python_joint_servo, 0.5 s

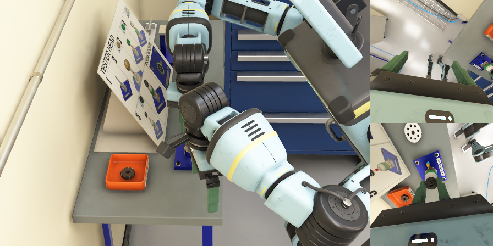R joints 137 38 -98 115 -79 86 10, 454 -144 105, 0 0 -100, -91 41 0, 27. L joints 132 38 -75 99 -79 109 -117, 507 190 211, 0 0 -100, 0 -100 0, 110. Torso joints 329. Base. Camera 743 1085 1091, -17 -77 -61, -97 24 -3
right.servo_j([2.390, 0.668, -1.711, 2.007, -1.381, 1.502, 0.172])
right.gripper.move(0.027)
left.servo_j([2.296, 0.666, -1.312, 1.723, -1.381, 1.902, -2.035])
left.gripper.move(0.110)
torso.move(0.329)
base.move(0.000, 0.000, 0.000)

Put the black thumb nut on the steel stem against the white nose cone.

right.servo_j([2.439, 0.661, -1.783, 2.008, -1.360, 1.449, 1.218])
right.gripper.move(0.000)
left.servo_j([2.293, 0.666, -1.314, 1.724, -1.383, 1.899, -2.036])
torso.move(0.331)
